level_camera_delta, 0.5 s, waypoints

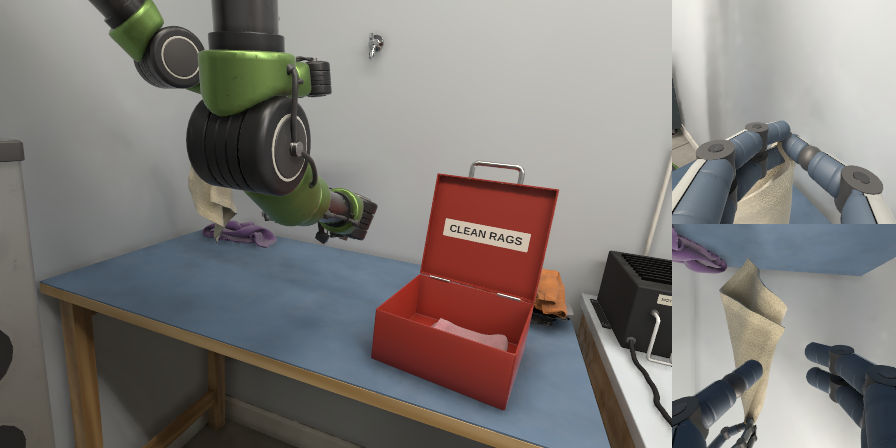R -125 198 887, -88 17 43, -41 17 -90, 35, tips 0 -27 145, 12 26 146, -12 26 146. L -281 -28 1035, -92 31 -22, -29 -17 94, 0, tips 0 7 145, 12 -4 147, -12 -3 147. Base. Camera 397, 2 25 97, 100 -7 0

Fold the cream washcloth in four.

R491512515493517495501t500500500i500500500m500499500 L500500500500500500501t500474485i500520489m500521488 B500500500
